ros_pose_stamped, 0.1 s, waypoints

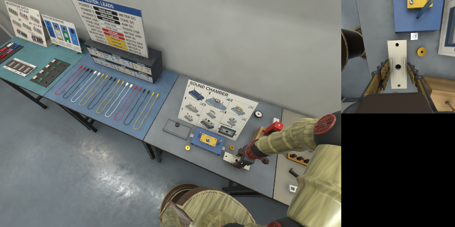R 421 25 42, 0 0 -100, 97 23 0, 51. Base. Camera 29 232 987, 38 29 -88, 61 -79 0
pose: {position: {x: 0.4209, y: 0.0250, z: 0.0417}, orientation: {x: -0.619, y: -0.785, z: 0.001, w: 0.000}}
gripper: {position: 0.0506}
base: {forward: 0.0000, left: 0.0000, turn_left: 0.000}

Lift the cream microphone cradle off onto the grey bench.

pose: {position: {x: 0.4203, y: 0.0252, z: 0.0405}, orientation: {x: -0.621, y: -0.784, z: 0.000, w: 0.002}}
gripper: {position: 0.0400}
base: {forward: 0.0002, left: 0.0008, turn_left: 0.000}
